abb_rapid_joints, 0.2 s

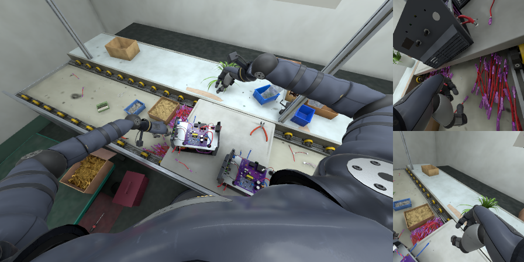R joints 60 65 -65 115 58 -53 70, 552 -218 313, 6 45 -89, 99 -13 0, 9, tips 15 30 125, 16 65 126, 6 44 74, -10 40 66, -22 39 60. L joints 54 31 -88 72 94 -40 -68, 527 101 26, 15 6 -99, 3 100 6, 12, tips 17 -27 107, 17 -66 108, 6 -43 74, -10 -40 66, -22 -39 59. Torso joints 760. Base. Head -13 60. Camera 116 -15 730, 49 -11 -86, -23 -97 0
T_ROB_R: MoveAbsJ [60.4,65.2,-64.7,114.9,58.2,-52.8,69.9], vmax, fine, tool0;
T_ROB_R: g_MoveTo 8.9;
T_ROB_R: Set_thumb [15.2,30.3,124.5];
T_ROB_R: Set_index [15.7,64.7,125.8];
T_ROB_R: Set_middle [6.5,43.8,74.4];
T_ROB_R: Set_ring [-9.7,40.4,65.9];
T_ROB_R: Set_little [-21.7,39.0,59.5];
T_ROB_L: MoveAbsJ [54.1,31.2,-87.7,71.6,94.3,-39.9,-68.4], vmax, fine, tool0;
T_ROB_L: g_MoveTo 12.4;
T_ROB_L: Set_thumb [17.3,-27.3,106.5];
T_ROB_L: Set_index [17.4,-66.0,108.2];
T_ROB_L: Set_middle [6.2,-43.4,74.4];
T_ROB_L: Set_ring [-9.7,-40.2,66.4];
T_ROB_L: Set_little [-21.6,-39.4,59.3];
Set_torso [759.8];
Set_base [0.0,0.0,0.0];
Set_head [-13.1,59.6];

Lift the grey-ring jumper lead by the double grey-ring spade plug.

T_ROB_R: MoveAbsJ [60.4,65.2,-64.6,114.9,58.2,-52.9,70.0], vmax, fine, tool0;
T_ROB_R: g_MoveTo 8.8;
T_ROB_R: Set_thumb [15.4,30.5,124.5];
T_ROB_R: Set_index [15.2,65.1,125.2];
T_ROB_R: Set_middle [6.5,44.0,73.8];
T_ROB_R: Set_ring [-9.7,40.5,65.8];
T_ROB_R: Set_little [-21.6,38.9,59.5];
T_ROB_L: MoveAbsJ [52.1,32.8,-87.0,74.0,93.1,-35.2,-65.1], vmax, fine, tool0;
T_ROB_L: g_MoveTo 11.4;
T_ROB_L: Set_thumb [17.3,-26.3,106.5];
T_ROB_L: Set_index [18.1,-63.9,108.0];
T_ROB_L: Set_middle [6.2,-43.7,74.7];
T_ROB_L: Set_ring [-9.7,-40.2,66.6];
T_ROB_L: Set_little [-21.4,-39.4,59.3];
